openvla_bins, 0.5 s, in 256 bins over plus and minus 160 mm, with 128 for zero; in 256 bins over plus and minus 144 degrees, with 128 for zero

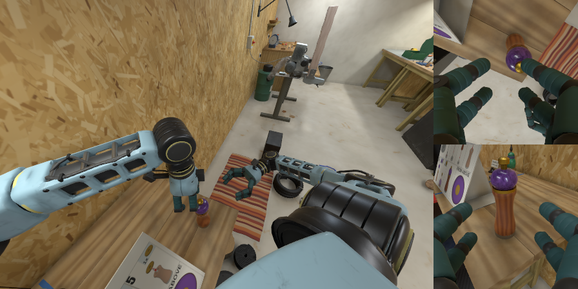R 61 173 580, -84 46 -29, -53 -58 62, 69, tips 19 -42 131, 19 43 131, -19 42 131, -19 -42 131. L -78 154 418, 1 73 68, -5 -68 73, 31, tips 19 23 131, 19 -24 131, -19 -23 131, -19 23 131. Base. Camera 663, 0 -73 -68

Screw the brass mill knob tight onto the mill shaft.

done
